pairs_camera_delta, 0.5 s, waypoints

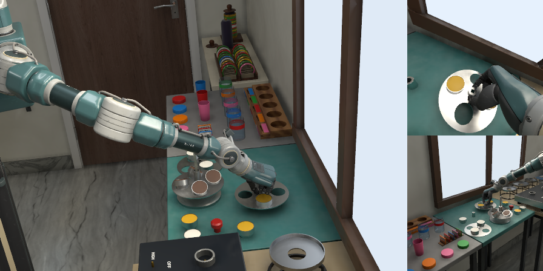R 177 164 1622, 8 70 70, 99 -10 -1, 8, tips 16 30 124, 15 61 125, 6 45 63, -10 43 57, -22 41 51. Base. Camera 1745, -9 -89 -46

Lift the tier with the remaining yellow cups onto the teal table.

position x=+2 y=+9 z=+5 rotation rx=-0.4 ry=+0.4 rz=-0.7 grip=-8 thumb thumb_x=+2 thumb_y=+16 thumb_z=-5 index index_x=+2 index_y=-15 index_z=-5 middle middle_x=+0 middle_y=+0 middle_z=+0 ring ring_x=+1 ring_y=-1 ring_z=+1 little little_x=+1 little_y=-1 little_z=+1 | base forward=+0 left=+0 turn_left=+0.0
